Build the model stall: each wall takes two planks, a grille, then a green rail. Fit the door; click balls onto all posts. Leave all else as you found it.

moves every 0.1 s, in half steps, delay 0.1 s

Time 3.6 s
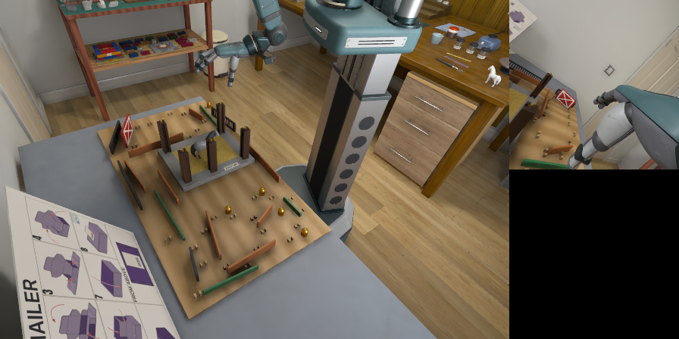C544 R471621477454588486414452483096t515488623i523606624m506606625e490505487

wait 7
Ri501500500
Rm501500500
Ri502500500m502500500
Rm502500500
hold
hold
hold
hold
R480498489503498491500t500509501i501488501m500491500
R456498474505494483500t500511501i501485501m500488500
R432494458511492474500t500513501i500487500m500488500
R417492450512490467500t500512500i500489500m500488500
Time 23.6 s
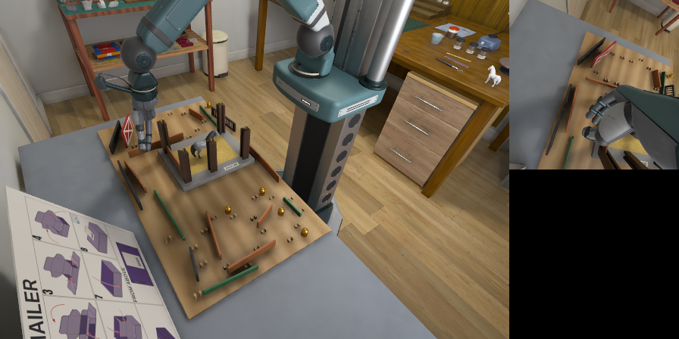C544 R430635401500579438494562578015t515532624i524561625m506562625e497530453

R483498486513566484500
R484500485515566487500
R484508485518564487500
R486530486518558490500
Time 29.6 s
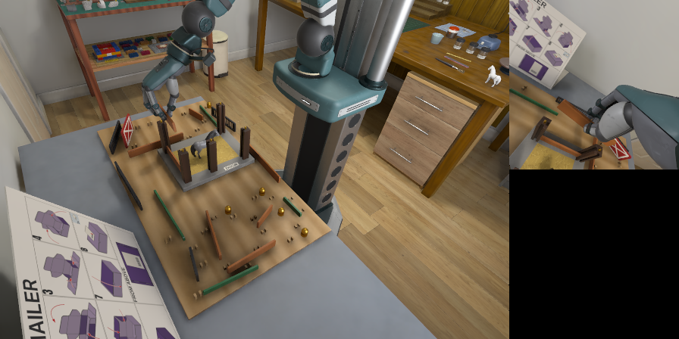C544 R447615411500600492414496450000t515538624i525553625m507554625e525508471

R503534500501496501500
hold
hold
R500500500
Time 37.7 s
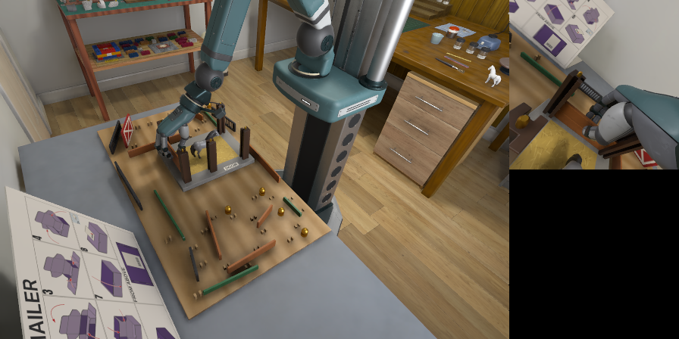C544 R448647411494599492417490446013t515533624i524561626m507560625e507520458

hold
R500474500
R499448501
R492428506501502499500
R479422510503504497500t500499501m500501501
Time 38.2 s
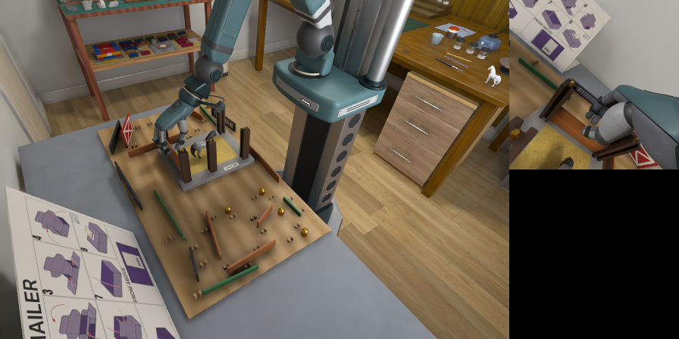C544 R448640411494599492416490446013t515533624i524561626m507560625e510517460

R455426520506508494500
R434438533508510491500t500499500
R410460543511514489500
R394480551513514487500
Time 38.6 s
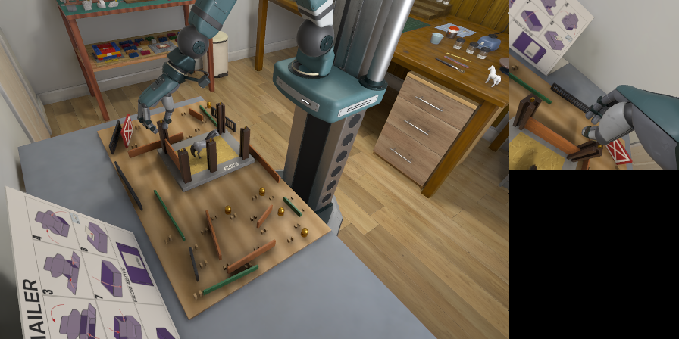C544 R437626416498600496413496451014t515532624i524561626m507562626e516513467

R389494556513514487500
R386500559511514486500
R386502559511512486500
R387508558511512486500
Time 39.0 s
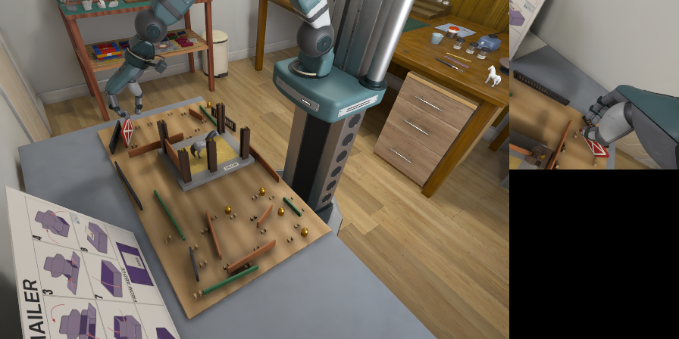C544 R415625427509599505409510460014t515532624i524561626m507562626e504518468

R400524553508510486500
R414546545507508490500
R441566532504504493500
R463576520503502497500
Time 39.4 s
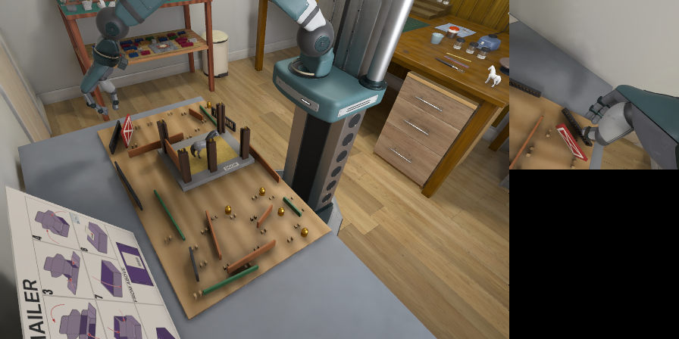C544 R395633438520597510408522468015t515532624i524561626m507562626e485535468

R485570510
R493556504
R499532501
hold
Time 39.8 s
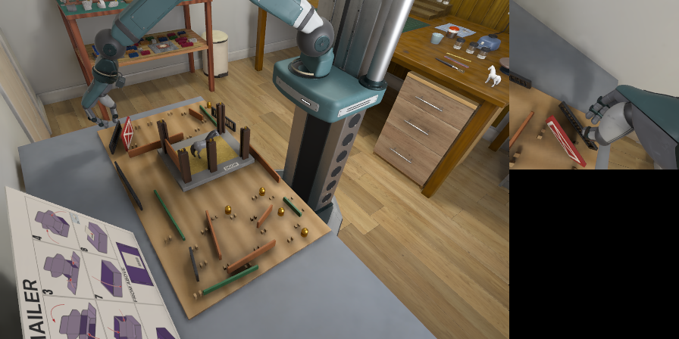C544 R393645439520597510408523468015t515532624i524561626m507562626e481541468

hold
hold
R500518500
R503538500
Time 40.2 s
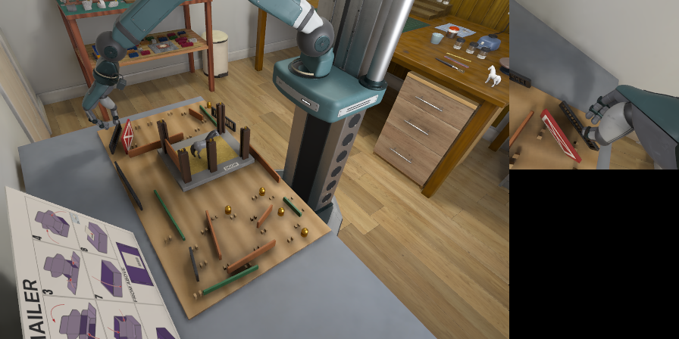C544 R393646440520597510408522468015t515532624i524561626m507562626e480542468

R503546500
R501544499
R500536500
R500530500
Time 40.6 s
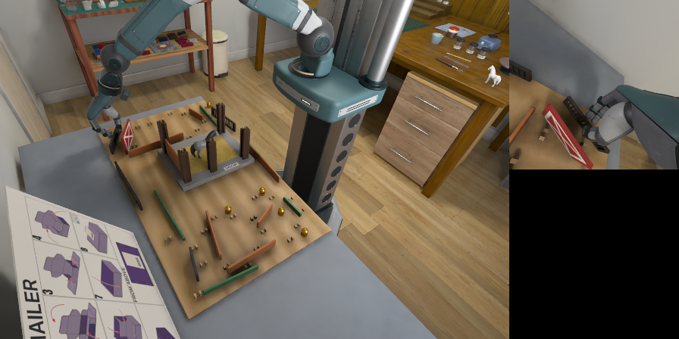C544 R393655439520597510408522468015t515532624i524561626m507562626e477547467

R500516500
hold
hold
Rt500504501i500494500m500494500
hold
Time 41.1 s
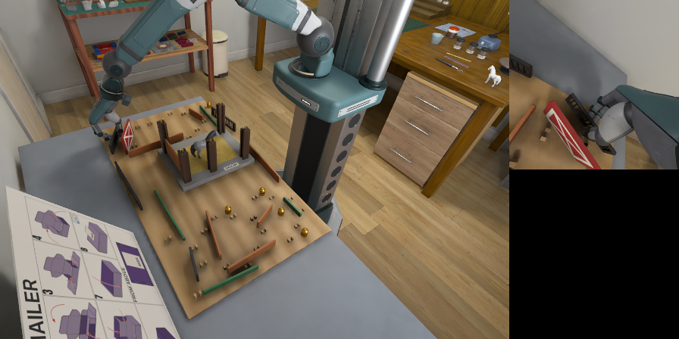C544 R393657439520597510408522468014t515532624i524561626m507561626e477548467

Rt500505500i500494499m500494499
Rt500507499i500494499m500493499
Ri500494500
Rt501506498i499498499m499498499
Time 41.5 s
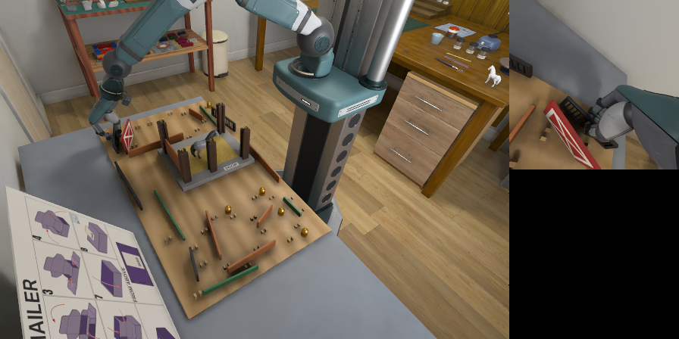C544 R393657439520597510408522468003t515536625i525554625m507554626e477548467

Rt501511496i498496498m499497497
Rt502516494i498495497m499494496
Ri498494497
Ri498493497m499493497
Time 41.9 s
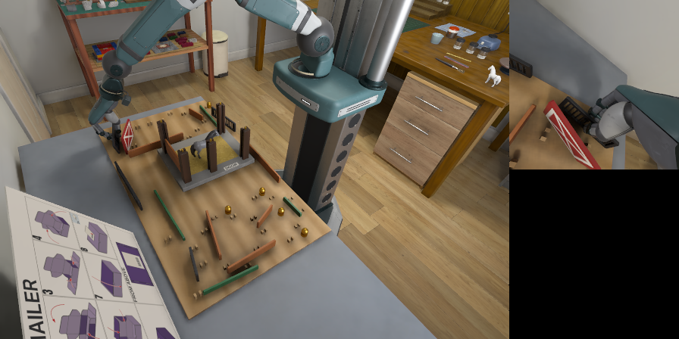C544 R393657439520597510408522468001t515538624i524554625m506554625e477548467

hold
hold
R500474500t502518493i498490496m499490495
R504444499t502519493
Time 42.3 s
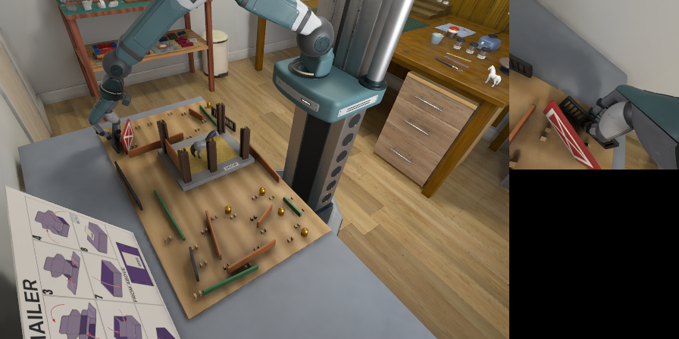C544 R393657439520597510408522468001t515538624i523554625m506554625e477548467

R515420493
R530414484497498503500t503520492i498490496
R556416471496494507500
R582422460496490510500
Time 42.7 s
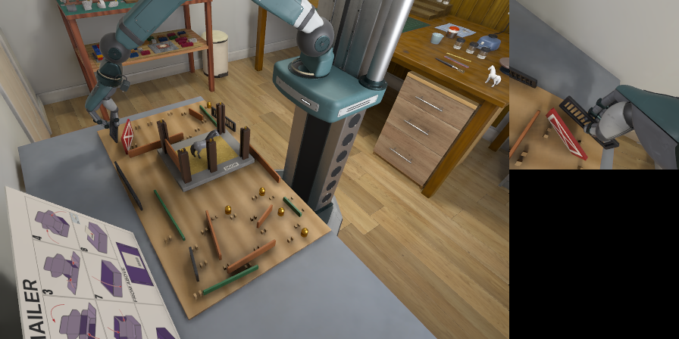C544 R397641437518598509408520467000t515539624i523554625m505554625e486534467

R599430451494488511500
R604436448493488510500
R606438447493486510500
R607438445492486511500
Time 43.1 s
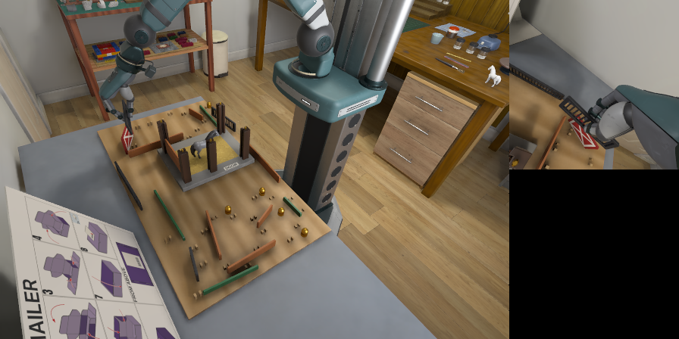C544 R414628429510599507409512459000t515539624i524554625m505554625e500521468

R607438445492484511500
R606444444490484510500
R598468448492484509500
R587496454492484506500
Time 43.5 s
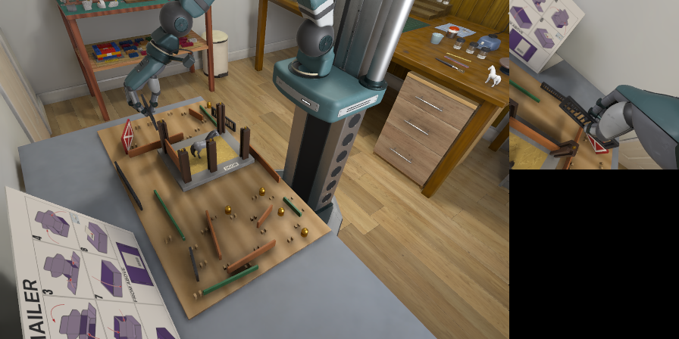C544 R438615416499600500415500448000t515539624i524554625m505554625e523509471

R556528468494490503500
R525544483t502519493i498489496
R507534493
R503514497
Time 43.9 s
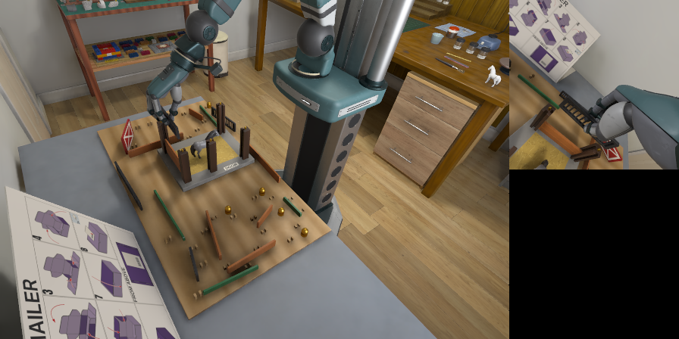C544 R447619411497600497418496443000t515539624i524554625m505554625e524509470

hold
hold
R499512496497502500500
R500520494
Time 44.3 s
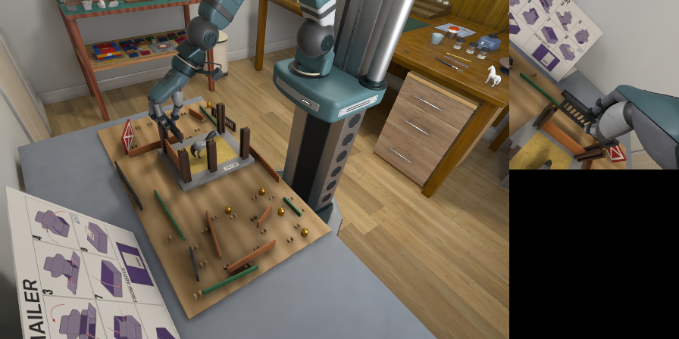C544 R448621411497600497418496443000t514538624i524553625m505554625e523509469

R500520497497502500500
R500514500
R501510501
R500508500
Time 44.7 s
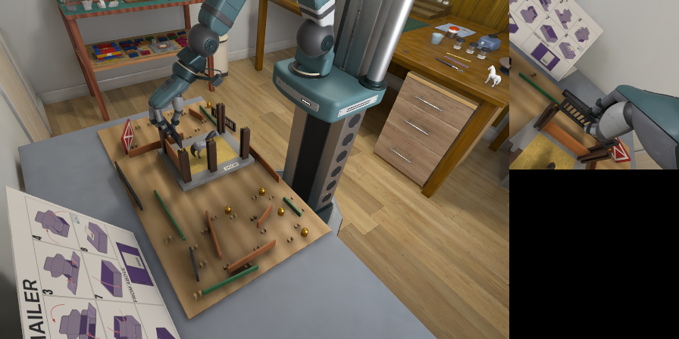C544 R448625410497600495417495444000t514538624i524553625m505554625e521511467

R499508504
R497506506
R496504504
R494502500500500500500
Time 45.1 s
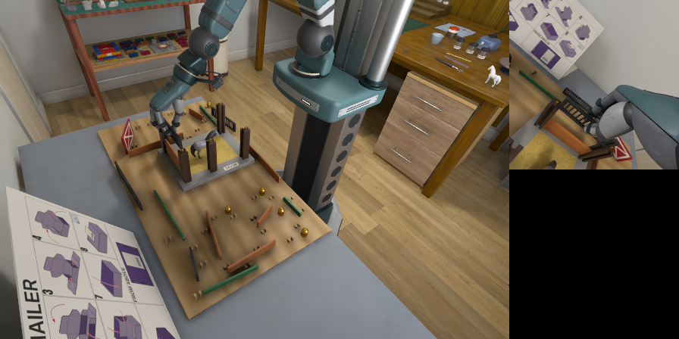C544 R448627411497600495417495445000t514538624i524553625m505554625e520511467

R497504497
R501508499
hold
hold
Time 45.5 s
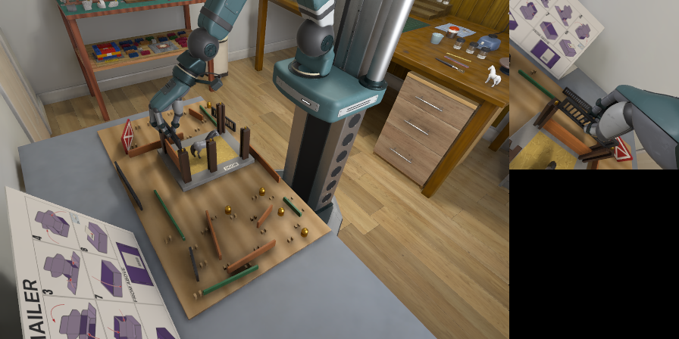C544 R447627411497600495417495445000t514538624i524553625m505554625e519511467

hold
R501512499
R501524499
R501534499
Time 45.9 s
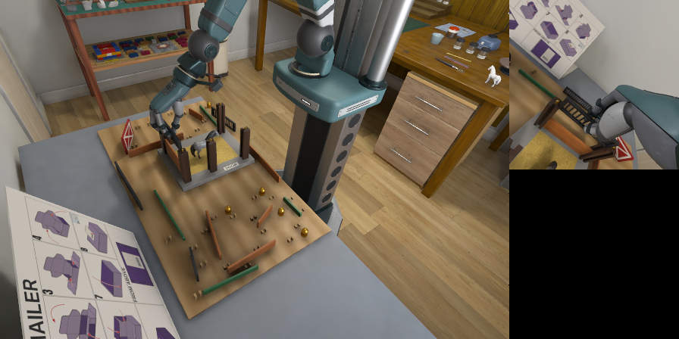C544 R448629411497600495417495444000t514538624i524553625m505554625e518512466

R500538500
R500538500
R500532500
R503520500
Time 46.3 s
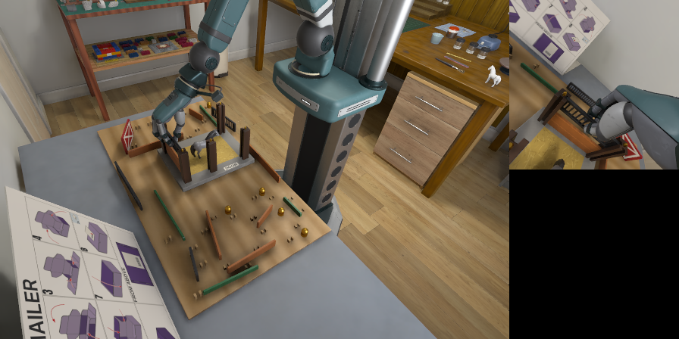C544 R448636411497600495417495444000t514538624i524553625m505554625e514515463

R503512500t502515494i497492496m500493496
R500506500t501505499i499497499m500497499
Rt500499500i500501500m500501500
Rt500497500i501503500m500503500
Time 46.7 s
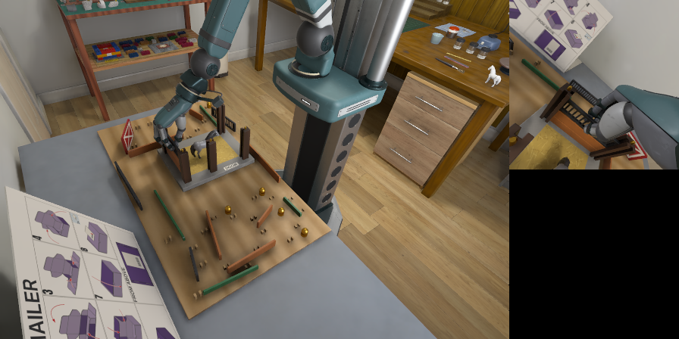C544 R448639411497600495417495444002t514537625i524554625m506554625e512516461

Rt500495500i501505500m500505500
Rt501495500i500507500m500507500
Rt501497500i500505500m500505500
Rm501502500
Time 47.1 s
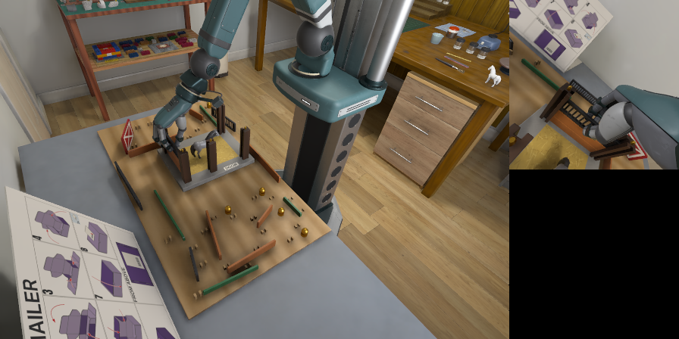C544 R448639411497600495417495444011t514533625i525558625m506559625e512516461

Rt500501500
hold
hold
R500474500
R503446497503498500500t500499500i499501500m500501500
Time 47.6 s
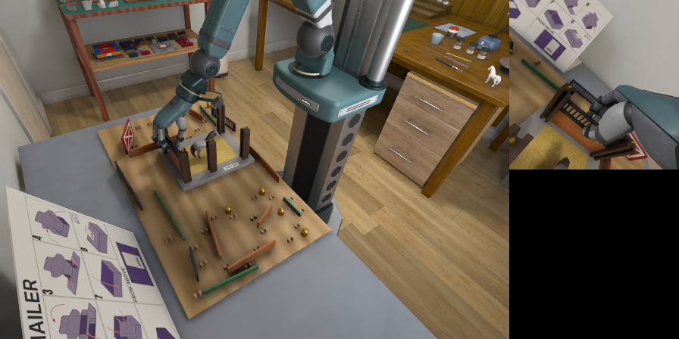C544 R448639411497600495417495444013t515533625i524561625m507561625e513515462

R508428489510486501500
R514426474517474503500
R519444460524460504500m500501500
R528466452531448505500
